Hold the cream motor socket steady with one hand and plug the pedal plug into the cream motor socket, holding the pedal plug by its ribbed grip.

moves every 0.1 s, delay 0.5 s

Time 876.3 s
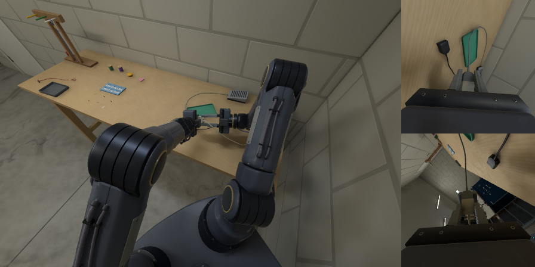C553 R499644375401510513500579438029e551566339 L494649381526559576499421561027e471561280

L500499498500500500525
hold
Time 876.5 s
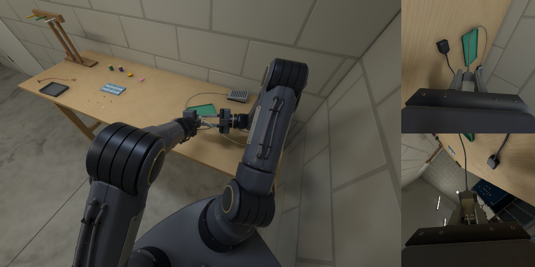C553 R499644375401510513500579439029e551565339 L494649381526559576499421561027e470560280

hold
hold
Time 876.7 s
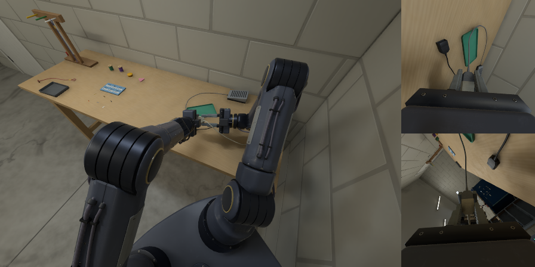C553 R499644375401510513500579439029e551565339 L494649381526559576499421561027e470560280

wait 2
R500499499 L499498497
L496492490
